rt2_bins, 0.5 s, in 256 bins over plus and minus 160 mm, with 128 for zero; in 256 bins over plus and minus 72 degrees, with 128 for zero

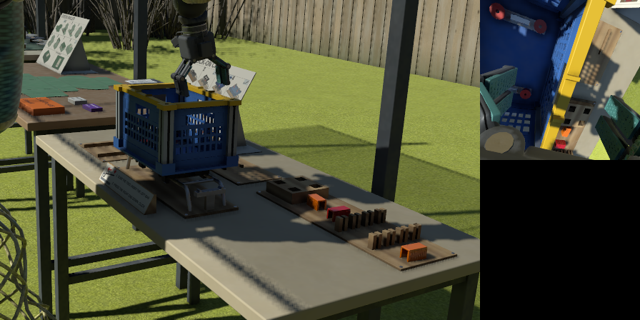R 655 -12 264, 20 1 -98, 98 6 20, 112. Base. Camera -112 -1554 562, 48 83 -27, 87 -49 5

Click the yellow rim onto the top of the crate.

0 123 128 118 130 95 128 2 128 128 128
